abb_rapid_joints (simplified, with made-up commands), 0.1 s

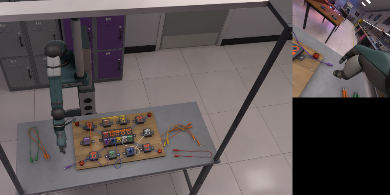R joints -85 44 101 -6 6, 98 630 124, -6 9 -99, 18 98 8, 17, tips 15 25 125, 16 69 125, 6 44 74. Torso joints 744. Base. Camera 23 1654 1846, -23 -60 -77, -96 25 10
MoveAbsJ [-84.8,43.7,100.6,-6.2,6.5], v10, fine, tool0;
g_MoveTo 16.9;
Set_thumb [15.2,24.5,124.6];
Set_index [15.6,69.0,125.2];
Set_middle [6.4,43.8,74.0];
Set_torso [743.7];
Set_base [0.0,0.0,0.0];

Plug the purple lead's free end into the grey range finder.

MoveAbsJ [-85.5,46.8,95.6,-4.3,-2.5], v200, fine, tool0;
g_MoveTo 16.7;
Set_thumb [15.4,24.4,124.6];
Set_index [15.5,69.1,125.2];
Set_base [-0.2,0.0,0.0];
